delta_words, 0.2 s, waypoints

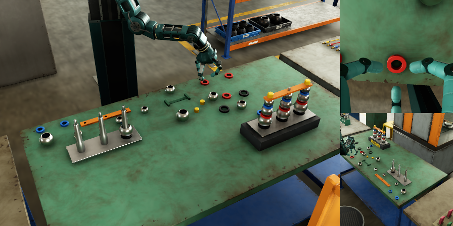R 175 945 1505, 0 100 0, -100 0 -6, 52, tips 0 -34 139, 30 17 139, -29 17 139. Base. Camera 1806, 0 62 79, 100 0 0

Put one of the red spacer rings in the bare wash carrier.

R right 1 down 23 near 1 tipaway 0 open 1t500500500i500500500m500500500
